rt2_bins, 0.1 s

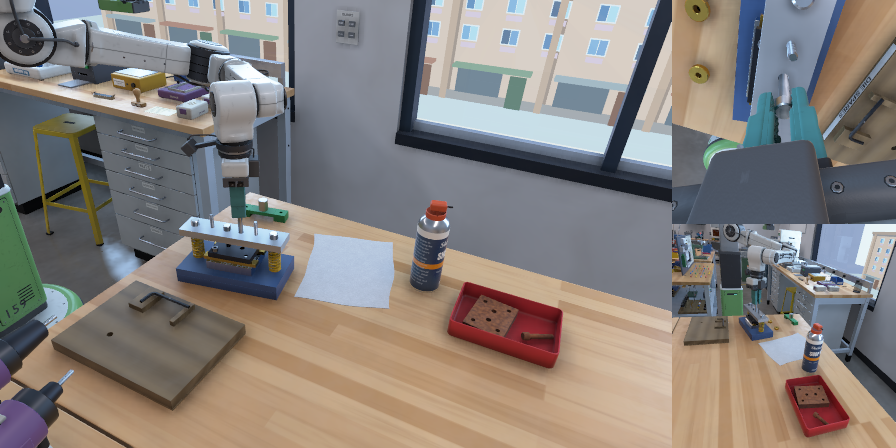R 777 43 173, 0 -1 -100, 52 -86 0, 14. Base. Camera 1278 -690 667, -31 80 -51, 92 38 4

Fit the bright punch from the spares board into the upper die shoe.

0 128 128 126 128 128 128 235 128 128 128
